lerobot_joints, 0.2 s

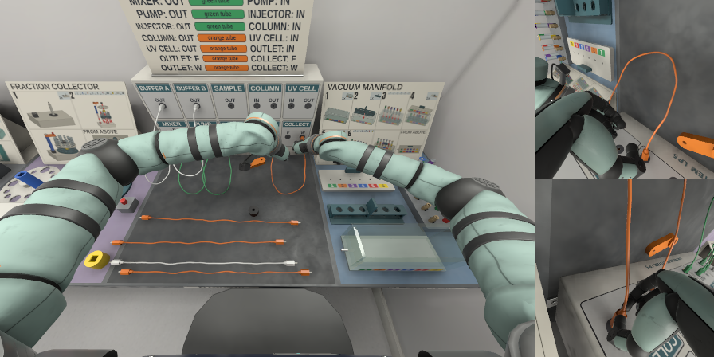R joints 62 45 -62 87 45 -40 -50, 659 -132 947, 94 -16 -30, -1 87 -49, 2, tips 15 28 90, 16 48 89, 5 38 54. L joints 80 32 -68 97 70 -80 -6, 546 -13 990, 71 29 -64, 0 91 42, 13, tips 14 -21 91, 14 -58 92, 5 -36 62. Torso joints 270. Base. Head 0 46. Camera 118 0 1392, 62 0 -78, 0 -100 0
{"right_j1.pos": 62.3, "right_j2.pos": 45.5, "right_j3.pos": -62.2, "right_j4.pos": 86.9, "right_j5.pos": 45.4, "right_j6.pos": -40.2, "right_j7.pos": -49.7, "right_grip.pos": 3, "right_thumb_x.pos": 15.4, "right_thumb_y.pos": 28.4, "right_thumb_z.pos": 89.5, "right_index_x.pos": 16.2, "right_index_y.pos": 48.2, "right_index_z.pos": 88.6, "right_middle_x.pos": 5.4, "right_middle_y.pos": 37.9, "right_middle_z.pos": 53.8, "left_j1.pos": 79.7, "left_j2.pos": 31.9, "left_j3.pos": -68.2, "left_j4.pos": 97.1, "left_j5.pos": 69.8, "left_j6.pos": -79.8, "left_j7.pos": -6.0, "left_grip.pos": 16, "left_thumb_x.pos": 14.1, "left_thumb_y.pos": -21.2, "left_thumb_z.pos": 90.7, "left_index_x.pos": 14.2, "left_index_y.pos": -57.7, "left_index_z.pos": 91.9, "left_middle_x.pos": 5.3, "left_middle_y.pos": -36.3, "left_middle_z.pos": 62.3, "t1.pos": 270.3, "forward.pos": 0.0, "left.pos": 0.0, "turn_left.pos": 0.0, "pan.pos": 0.1, "tilt.pos": 45.9}

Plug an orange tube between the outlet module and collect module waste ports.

{"right_j1.pos": 63.7, "right_j2.pos": 44.6, "right_j3.pos": -63.1, "right_j4.pos": 83.4, "right_j5.pos": 46.9, "right_j6.pos": -38.0, "right_j7.pos": -52.1, "right_grip.pos": 0, "right_thumb_x.pos": 15.5, "right_thumb_y.pos": 40.4, "right_thumb_z.pos": 84.7, "right_index_x.pos": 16.8, "right_index_y.pos": 39.0, "right_index_z.pos": 86.1, "right_middle_x.pos": 5.4, "right_middle_y.pos": 37.9, "right_middle_z.pos": 53.6, "left_j1.pos": 79.6, "left_j2.pos": 31.7, "left_j3.pos": -68.2, "left_j4.pos": 96.4, "left_j5.pos": 69.9, "left_j6.pos": -79.4, "left_j7.pos": -6.5, "left_grip.pos": 17, "left_thumb_x.pos": 14.8, "left_thumb_y.pos": -21.5, "left_thumb_z.pos": 89.9, "left_index_x.pos": 14.2, "left_index_y.pos": -57.8, "left_index_z.pos": 91.8, "left_middle_x.pos": 5.3, "left_middle_y.pos": -36.3, "left_middle_z.pos": 62.4, "t1.pos": 270.3, "forward.pos": 0.1, "left.pos": 0.2, "turn_left.pos": 0.0, "pan.pos": 0.1, "tilt.pos": 45.9}
